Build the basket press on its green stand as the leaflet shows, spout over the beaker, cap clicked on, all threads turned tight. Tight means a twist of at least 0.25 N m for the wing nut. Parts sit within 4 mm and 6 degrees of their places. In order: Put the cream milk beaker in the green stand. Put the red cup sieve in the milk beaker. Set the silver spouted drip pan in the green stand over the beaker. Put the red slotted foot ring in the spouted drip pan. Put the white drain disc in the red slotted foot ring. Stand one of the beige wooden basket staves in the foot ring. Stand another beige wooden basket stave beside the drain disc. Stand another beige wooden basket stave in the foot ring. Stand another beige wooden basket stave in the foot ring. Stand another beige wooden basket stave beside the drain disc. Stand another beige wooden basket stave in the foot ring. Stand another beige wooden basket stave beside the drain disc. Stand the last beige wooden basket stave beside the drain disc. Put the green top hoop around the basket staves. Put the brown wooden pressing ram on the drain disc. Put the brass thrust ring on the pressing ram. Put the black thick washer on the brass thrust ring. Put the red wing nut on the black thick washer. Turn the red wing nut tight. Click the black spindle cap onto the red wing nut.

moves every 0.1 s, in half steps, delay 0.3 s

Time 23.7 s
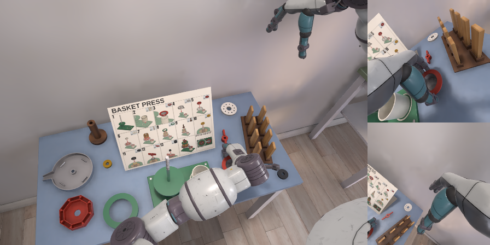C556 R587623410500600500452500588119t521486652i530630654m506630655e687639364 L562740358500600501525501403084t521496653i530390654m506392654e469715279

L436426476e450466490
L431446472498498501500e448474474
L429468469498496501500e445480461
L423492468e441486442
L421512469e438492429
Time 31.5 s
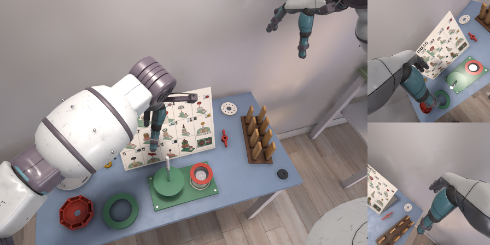C556 R587623410500600500452500588119t521486652i530630654m506630655e687639364 L477665348490590457512458410104t521504653i530380655m505380655e419610253

L351486476501506479500e486482423
L357484474505506481500e489484426
L364484470511504484500e491490432
L376486469513504487500e493492435
L389490467514502489500e495494444
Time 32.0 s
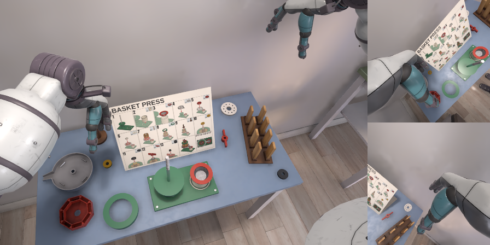C556 R587623410500600500452500588119t521486652i530630654m506630655e687639364 L438662342503588453497453412104t521504653i530380655m505380655e415604232

L404488470513502490500e496498452
L422492474511502494500e498500464
L443496481508500497500e499498476
L463496488506500498500e499498483
L484496495
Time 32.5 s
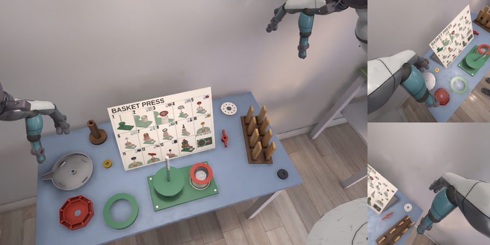C556 R587623410500600500452500588119t521486652i530630654m506630655e687639364 L410659335512592463490464407104t521504653i530380655m505380655e414603219

L496500498
hold
hold
hold
L496522511t500495500i500504500m500503500
